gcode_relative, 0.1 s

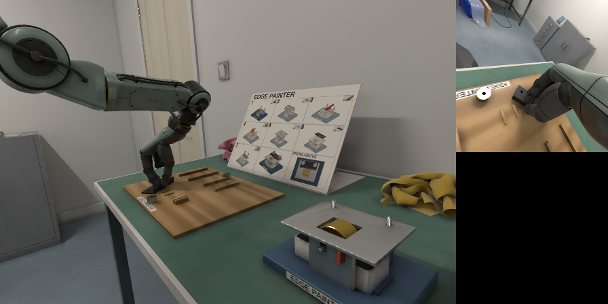R 661 87 32, 0 0 -100, -45 89 0, 0, tips 20 45 148, 30 64 150, 8 65 149, -13 49 75. Camera 310 -566 251, 68 70 -20, 71 -70 -7

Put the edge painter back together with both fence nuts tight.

G4 P0
